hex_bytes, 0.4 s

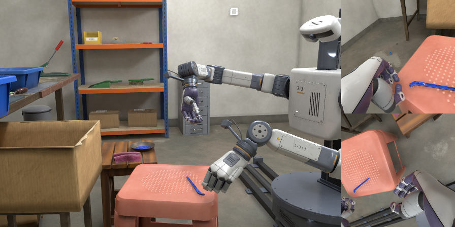R 93 267 1220, 33 42 -84, -30 89 33, 18, tips 15 30 124, 21 63 125, 4 63 126, -12 65 122, -28 66 109. L 114 420 888, -32 91 24, 68 5 73, 0, tips 17 -36 106, 18 -57 108, 6 -43 74, -10 -40 66, -21 -39 60. Camera 898, 0 20 98, 100 1 0

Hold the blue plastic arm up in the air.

800800800800800800CEA8008008008008008008008008008008008008008008008517FE82C7E973A821FFA800800800800800800800800800800800800800800800
